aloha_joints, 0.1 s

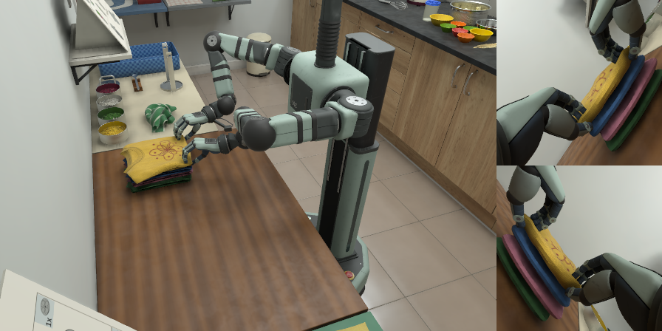R joints 108 39 21 132 -70 60 -117, 514 -150 86, 65 8 -76, 73 21 65, 15, tips 12 25 105, 18 52 105, 3 52 105, -11 52 103. L joints 95 9 72 116 83 79 7, 516 -17 82, 63 -10 -77, -73 24 -63, 15, tips 11 -25 105, 18 -52 105, 3 -52 105, -11 -52 102. Torso joints 646. Base. Camera 686 1022 835, -27 -75 -60, -94 34 0
[1.665, 0.159, 1.256, 2.023, 1.455, 1.380, 0.117, 0.18, 0.011, -0.025, 0.105, 0.018, -0.052, 0.105, 0.003, -0.052, 0.105, -0.011, -0.052, 0.102, 1.877, 0.682, 0.362, 2.297, -1.226, 1.051, -2.050, 0.18, 0.012, 0.025, 0.105, 0.018, 0.052, 0.105, 0.003, 0.052, 0.105, -0.011, 0.052, 0.103, 0.646, 0.000, 0.000, 0.000]

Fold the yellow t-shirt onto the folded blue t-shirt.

[1.620, 0.188, 1.303, 2.027, 1.435, 1.408, 0.038, 0.24, 0.013, -0.024, 0.105, 0.018, -0.054, 0.105, 0.003, -0.054, 0.105, -0.011, -0.054, 0.102, 1.851, 0.697, 0.389, 2.300, -1.236, 1.048, -2.087, 0.23, 0.012, 0.024, 0.104, 0.017, 0.054, 0.105, 0.003, 0.055, 0.105, -0.011, 0.055, 0.103, 0.647, 0.000, 0.000, 0.000]
